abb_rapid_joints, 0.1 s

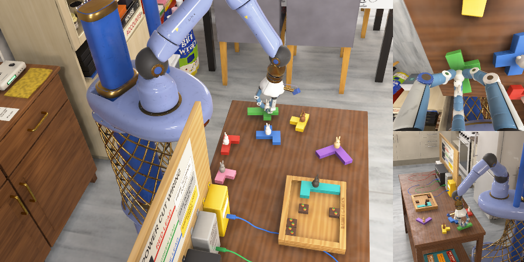R joints -67 46 -31 110 42 47 108, 331 293 45, -20 -1 -98, -18 -98 4, 13, tips 0 -14 145, 13 9 145, -13 7 145. Torso joints 568. Base. Camera 1017 -794 1122, -52 52 -68, 77 63 -11
MoveAbsJ [-67.0,46.0,-30.9,110.1,42.4,46.7,108.4], vmax, fine, tool0;
g_MoveTo 13.4;
Set_thumb [0.0,-13.8,144.7];
Set_index [13.4,8.7,145.0];
Set_middle [-12.5,6.9,144.8];
Set_torso [568.0];
Set_base [0.0,0.0,0.0];

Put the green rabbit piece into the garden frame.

MoveAbsJ [-68.0,43.6,-32.5,110.3,40.4,48.9,109.9], vmax, fine, tool0;
g_MoveTo 26.0;
Set_thumb [0.0,13.2,126.7];
Set_index [-21.5,-12.4,114.0];
Set_middle [21.2,-12.1,115.1];
